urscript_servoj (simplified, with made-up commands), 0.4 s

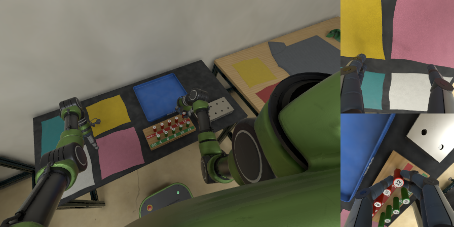R joints 20 2 93 33 -75 118, 503 -318 90, -1 -2 -100, -78 -62 3, 11, tips 0 -15 145, 12 15 146, -12 13 146. L joints 0 39 37 0 -116 0, 600 220 85, 0 0 -100, -100 0 0, 126, tips 0 75 145, 12 -74 147, -12 -74 147. Torso joints 816. Base. Camera 95 -30 945, 45 -22 -86, -43 -90 0
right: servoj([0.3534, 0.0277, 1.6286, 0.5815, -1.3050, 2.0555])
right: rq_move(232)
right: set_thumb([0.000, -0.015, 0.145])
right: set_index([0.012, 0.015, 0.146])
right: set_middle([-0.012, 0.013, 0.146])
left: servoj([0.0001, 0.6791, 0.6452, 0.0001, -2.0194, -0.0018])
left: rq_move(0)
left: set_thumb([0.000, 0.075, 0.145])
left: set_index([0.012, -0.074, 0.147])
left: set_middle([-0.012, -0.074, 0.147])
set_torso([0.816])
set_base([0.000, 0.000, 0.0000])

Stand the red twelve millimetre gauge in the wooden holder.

right: servoj([0.3505, 0.0287, 1.6141, 0.5826, -1.2922, 2.0503])
right: rq_move(255)
right: set_thumb([0.000, -0.001, 0.139])
right: set_index([0.012, 0.001, 0.140])
right: set_middle([-0.012, 0.001, 0.142])
set_base([0.000, 0.000, -0.0001])
